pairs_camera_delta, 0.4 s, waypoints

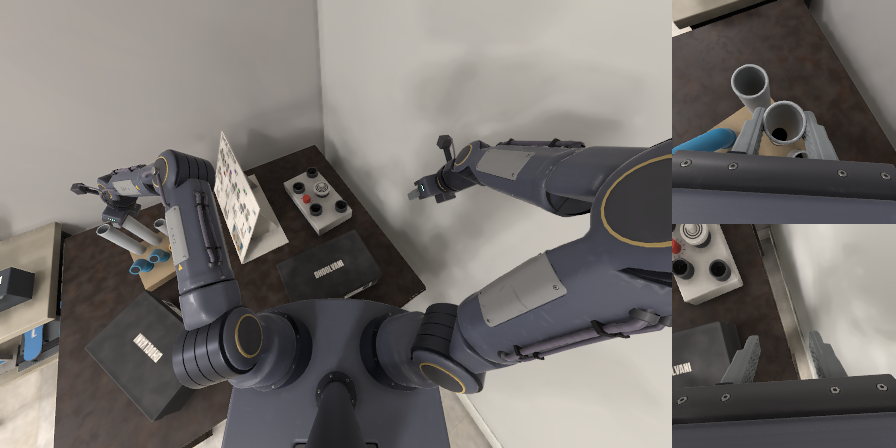R 247 -88 648, -13 12 98, 95 -26 16, 53. L -730 -19 763, -63 40 67, 0 -86 52, 40. Base. Head 0 59. Camera 847, 0 -52 -86

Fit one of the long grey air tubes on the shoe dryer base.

R: position x=+0 y=+0 z=+0 | L: position x=+22 y=-82 z=-113 rotation rx=-0.1 ry=+1.3 rz=+2.1 grip=-10 | base forward=+0 left=+0 turn_left=+0.0
